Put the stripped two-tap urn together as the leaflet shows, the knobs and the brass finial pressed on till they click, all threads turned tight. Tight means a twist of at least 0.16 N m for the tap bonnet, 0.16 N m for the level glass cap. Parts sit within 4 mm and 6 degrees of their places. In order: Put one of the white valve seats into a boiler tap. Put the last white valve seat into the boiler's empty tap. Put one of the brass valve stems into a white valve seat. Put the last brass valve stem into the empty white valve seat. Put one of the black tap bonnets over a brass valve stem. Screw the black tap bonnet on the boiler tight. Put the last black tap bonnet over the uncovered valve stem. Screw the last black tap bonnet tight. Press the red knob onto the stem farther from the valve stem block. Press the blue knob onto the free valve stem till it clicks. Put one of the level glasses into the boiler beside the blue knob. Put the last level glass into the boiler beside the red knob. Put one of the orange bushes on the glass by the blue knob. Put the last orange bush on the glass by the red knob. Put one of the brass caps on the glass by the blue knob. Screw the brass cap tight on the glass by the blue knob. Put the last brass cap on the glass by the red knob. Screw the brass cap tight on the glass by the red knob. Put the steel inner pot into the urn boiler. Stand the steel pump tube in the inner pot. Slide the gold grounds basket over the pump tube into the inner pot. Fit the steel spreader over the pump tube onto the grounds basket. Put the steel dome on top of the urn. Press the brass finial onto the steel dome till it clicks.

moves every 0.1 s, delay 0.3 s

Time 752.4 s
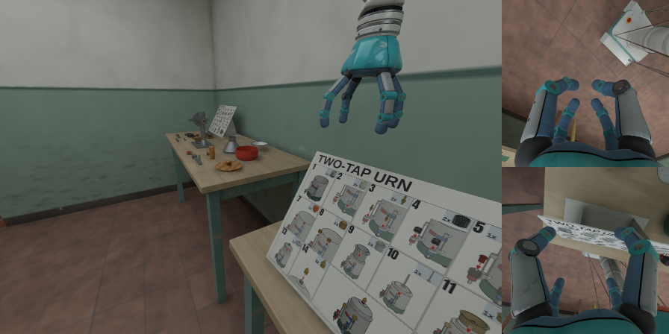C520 R551509338500600500499500400108t500439623i560500623m500561623r439500623e618458311 L388514244500600500591500542030t500522623i522500623m500478623r478500623e367464175

B499513461
B499512454
R501499500 B499511448
L500499500 B499509445
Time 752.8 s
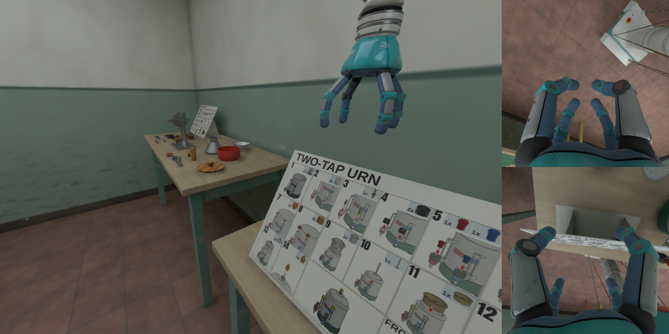C520 R552509338500600500498500400108t500439623i560500623m500561623r439500623e619459310 L388513245500600500591500541030t500522623i522500623m500478623r478500623e367464176

R501499500 B498508440
L500499501 B498506434
B498504434
B498502429
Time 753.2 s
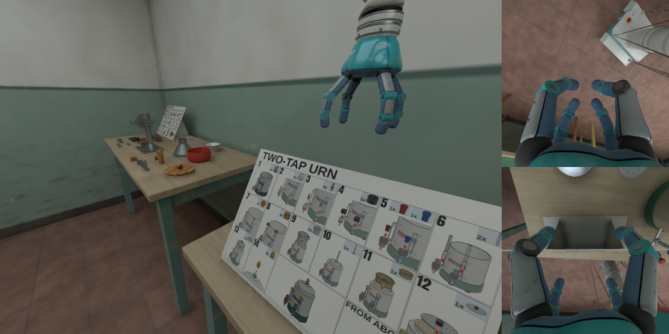C521 R553512337500600500498500400108t500439623i560500623m500561623r439500623e619461308 L388516244500600500591500541030t500522623i522500623m500478623r478500623e367467176

L501499500 B498501425
R501499499 L501499500 B498498423
B499496421
B499494417
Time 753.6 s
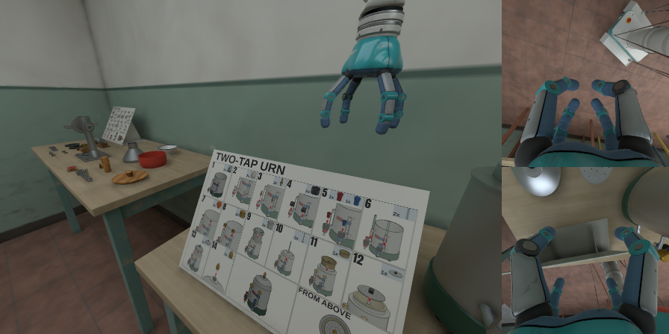C522 R554511334500600500495500400108t500439623i560500623m500561623r439500623e619460304 L387515247500600500592500539030t500522623i522500623m500478623r478500623e363466179

B499492415
B499490413
B499487415
R500499501 B498485417
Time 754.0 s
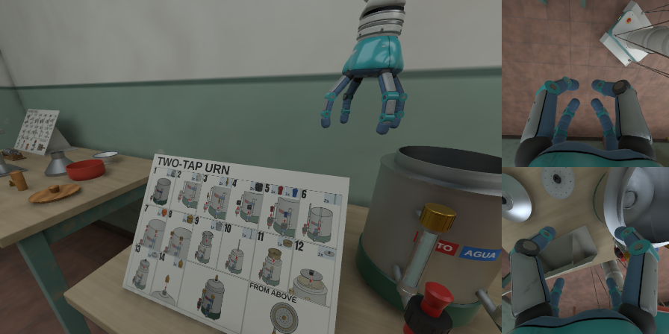C521 R550514339500600500497500400108t500439623i560500623m500561623r439500623e616463310 L385518249500600500592500540030t500522623i522500623m500478623r478500623e362469180

B498483415
L501499500 B499480415
B499478417
B498476424
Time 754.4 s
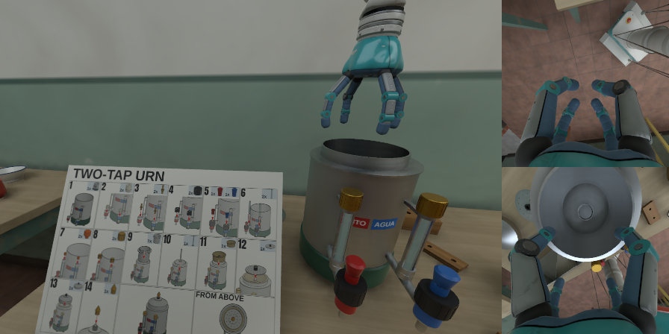C521 R554510336500600500498500400108t500439623i560500623m500561623r439500623e620459308 L389515245500600500591500541030t500522623i522500623m500478623r478500623e367466176

B498473431
B498470431
B498468434
B497466440
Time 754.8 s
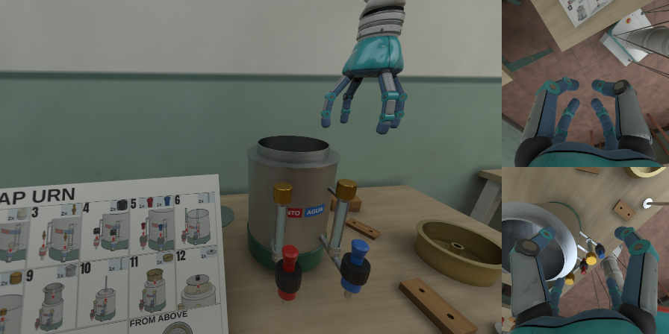C521 R551515334500600500497500400108t500439623i560500623m500561623r439500623e617464305 L386519244500600500592500540030t500522623i522500623m500478623r478500623e363470175

B497464441
B496462443
B496460449
B496458451
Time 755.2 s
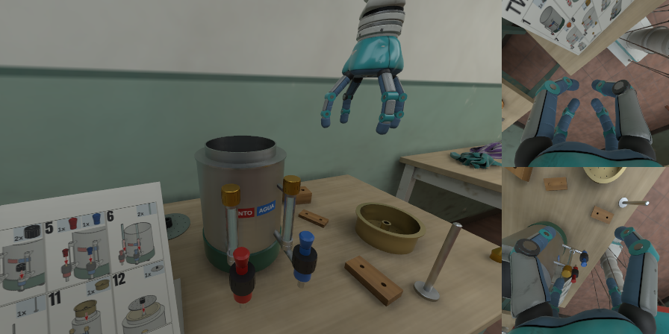C521 R554512334500600500497500400108t500439623i560500623m500561623r439500623e620461305 L389516243500600500592500540030t500522623i522500623m500478623r478500623e367467175

B496456456
L500499499 B496454467
R499499500 B496453469
B496452463
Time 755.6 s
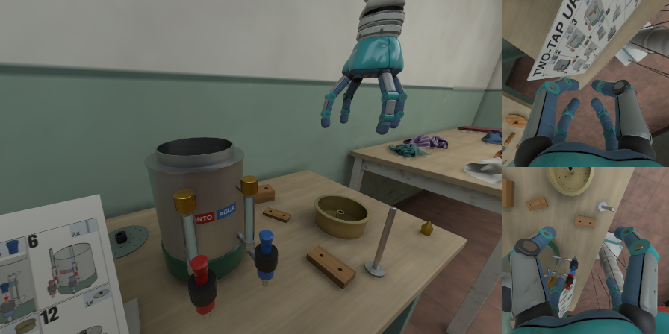C521 R554507339500600500495500400108t500439623i560500623m500561623r439500623e621456308 L388512251500600500592500539030t500522623i522500623m500478623r478500623e363463185

B497451464
B498450468
B500449475
B502449480
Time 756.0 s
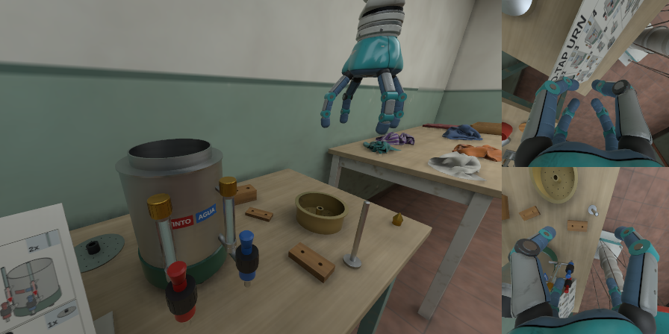C521 R551513338500600500499500400108t500439623i560500623m500561623r439500623e618462310 L388517243500600500591500542030t500522623i522500623m500478623r478500623e367468175

R501498499 B505448490
R500499500 B516447499
L500499500 B531447509
B539449521
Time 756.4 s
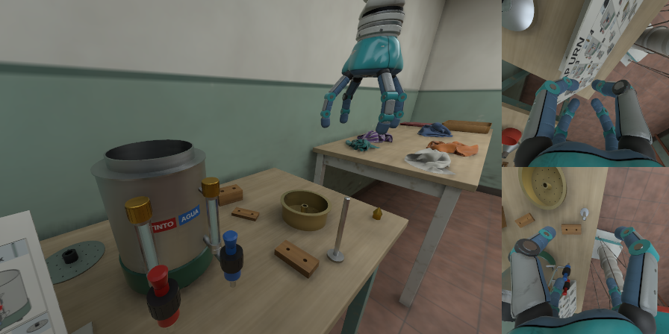C521 R552511337500600500498500400108t500439623i560500623m500561623r439500623e619460309 L388515244500600500591500541030t500522623i522500623m500478623r478500623e367466176

L496501503 B537450523
R500498498 B526450523
L504496494
hold
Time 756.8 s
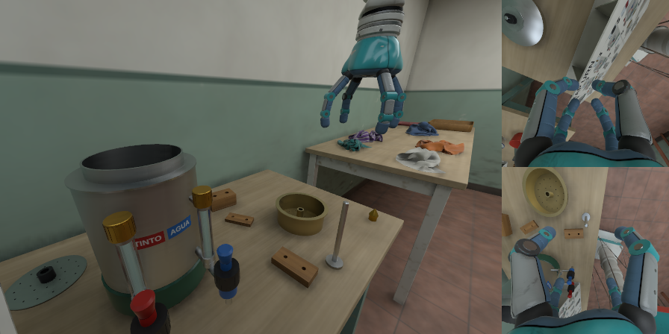C520 R549512339500600500500500400108t500439623i560500623m500561623r439500623e616460312 L386516243500600500590500543030t500522623i522500623m500478623r478500623e366466174

hold
hold
hold
hold
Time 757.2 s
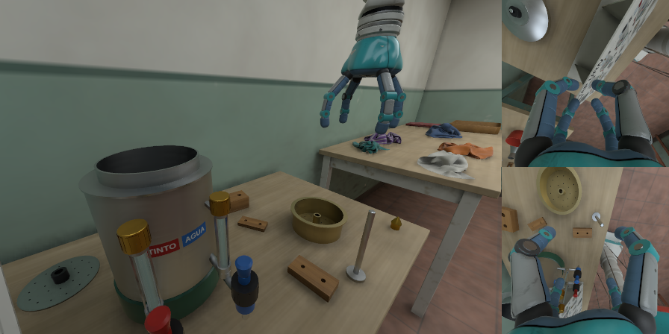C521 R546512337500600500501500400108t500439623i560500623m500561623r439500623e612461311 L384516239500600500590500544030t500522623i522500623m500478623r478500623e364467170

L501498497
hold
hold
hold
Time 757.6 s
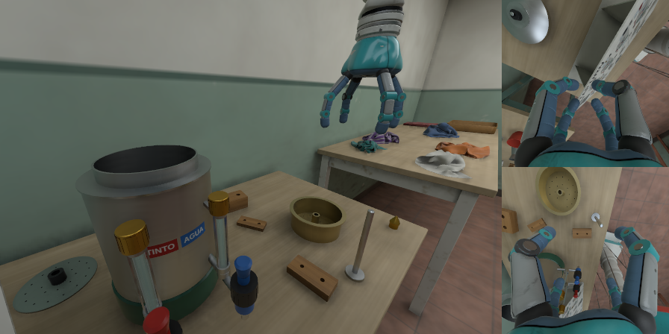C521 R547512337500600500500500400108t500439623i560500623m500561623r439500623e613461310 L384516240500600500590500543030t500522623i522500623m500478623r478500623e364467171

R502502498t500510500i492500500m500492500r508500500 B500500500
R504508497t500514500i489500500m500488500r512500500
R511515494i489500500m500488500r512500500
R506525496500498500500i489500500m500488500r512500500 L498499496500499500500
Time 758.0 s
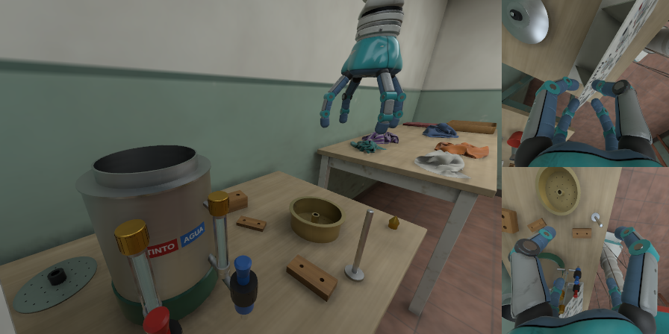C521 R546512337500600500500500400108t500439623i560500623m500561623r439500623e613461310 L384516241500600500590500543030t500522623i522500623m500478623r478500623e364467171

R507534497500497500500t500502500i489500500m500488500r512500500 L497501498
R516539492500497500500t500503500i489500500m500488500r512500500 L501499499
R522537487t500505500i488500500m500488500r512500500 L504497499
R519535489t500508500i488500500m500489500r512500500 L502498501
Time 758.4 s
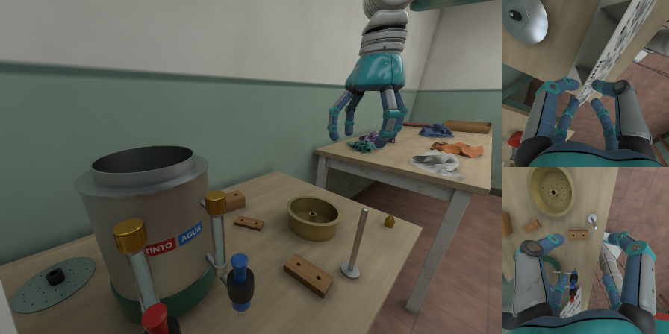C520 R552518338500600500500500400082t500453623i548500623m500548623r452500623e618461310 L386515244500600500590500543030t500522623i522500623m500478623r478500623e366466174

R512529494t500512500i494500500m500495500r505500500
R508523496t500512500i494500500m500495500r505500500 L500499502500501500500
R505515497t500503499i493500498m500493498r506500498
R503509498t500512496i478500492m500478492r522500492 L501498499
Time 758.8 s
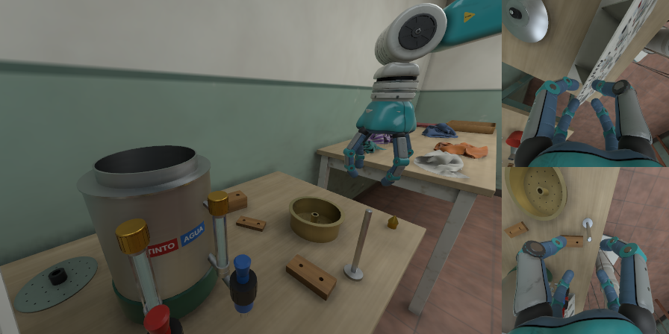C521 R560535333500600500503500400063t500458623i535500624m500534623r466500623e622462305 L387515244500600500590500543030t500522623i522500623m500478623r478500623e366466175

R501503499t500504499i495500499m500496499r504500499
Rt500513497i487500495m500487495r513500495
Rt500498502i511500504m500511504r489500504
Ri510500503
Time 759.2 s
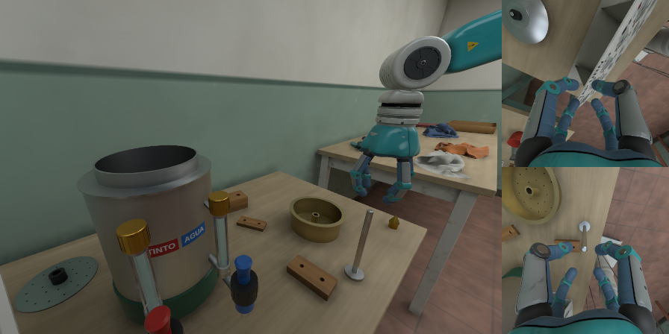C521 R558544331500600500504500400042t500469622i524500621m500524621r476500621e620464304 L385516241500600500590500543030t500522623i522500623m500478623r478500623e364467172

hold
hold
hold
hold
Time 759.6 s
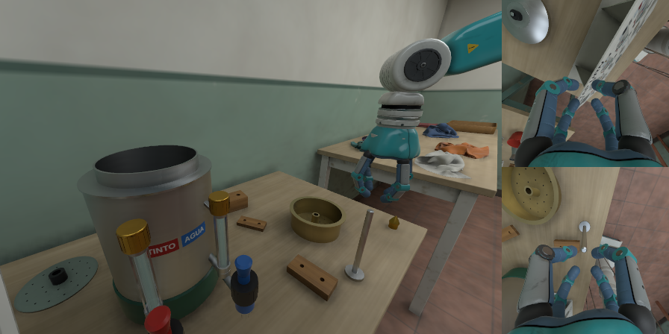C521 R559544331500600500504500400037t500473622i524500622m500524622r476500622e620464304 L385516241500600500590500543030t500522623i522500623m500478623r478500623e364467172

R500503500t500505500i496500500m500495500r505500500
R499509500
R498519499t500505500i495500500m500495500r505500500
R497526499t500505500i495500500m500495500r505500500
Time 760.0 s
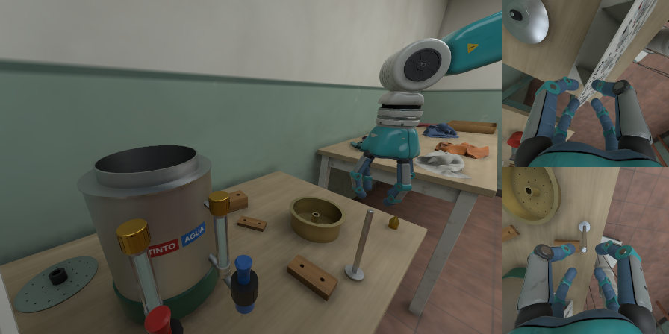C521 R559544331500600500504500400044t500471623i528500623m500529623r471500623e620464304 L385516241500600500590500543030t500522623i522500623m500478623r478500623e364467172

R498529499t500505500i495500500m500495500r505500500
R499528500501500501500t500505500i495500500m500495500r505500500
R500524500t500505500i495500500m500494500r505500500
R500518500t500505500i495500500m500494500r505500500
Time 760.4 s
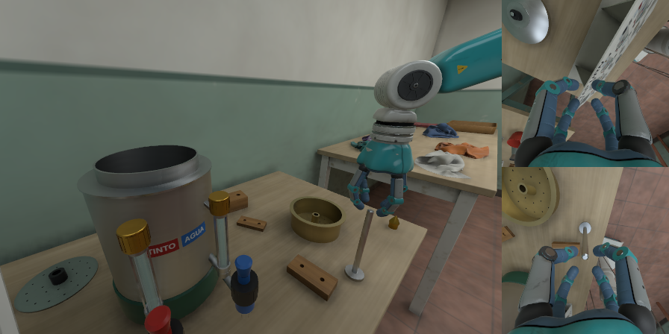C521 R558553331500600499504499400033t500478623i524500623m500523623r476500623e619470306 L385516241500600500590500543030t500522623i522500623m500478623r478500623e364467172

R500512499t500505500i495500500m500494500r505500500
R500507499t500505500i495500500m500494500r506500500
Rt500505500i495500500m500494500r506500500
Rt500505500i495500500m500494500r506500500
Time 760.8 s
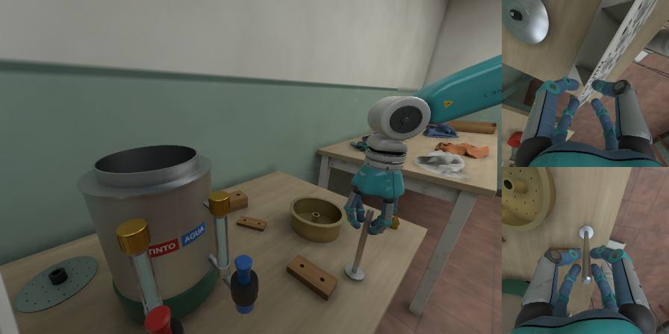C521 R557564331499600500504500400019t500485623i517500623m500516624r483500623e617477309 L385516241500600500590500543030t500522623i522500623m500478623r478500623e364467172

Rt500505500i495500500m500494500r506500500
Rt500500499i500500499m500499499r506500500
Rt500501499i497500499m500496498r503500499
Rt500507496i490500495m500488494r509500495
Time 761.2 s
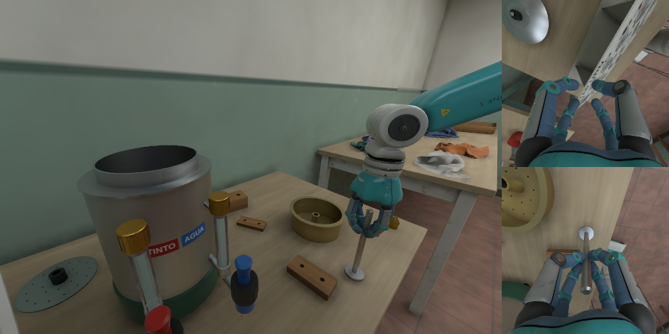C521 R557566331499600500504500400009t500489624i513500624m500512624r488500624e617478309 L385516241500600500590500543030t500522623i522500623m500478623r478500623e364467172

Rt500513494i482500491m500481490r515500490
Rt500512494i483500491m500482490
hold
hold
